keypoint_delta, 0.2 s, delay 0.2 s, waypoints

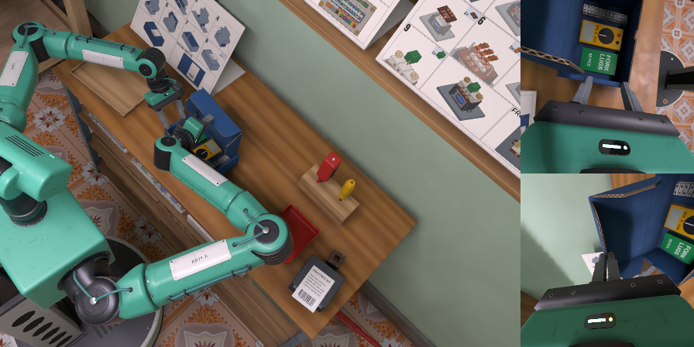R 11 1232 763, 49 39 78, -31 91 -26, 4. L -98 1364 838, 33 86 -38, -76 0 -65, 55. Base. Camera 1446, 12 89 43, 99 -13 0

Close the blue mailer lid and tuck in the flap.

R470487474514468512480551484 L500509497496503502503501507 B500500500
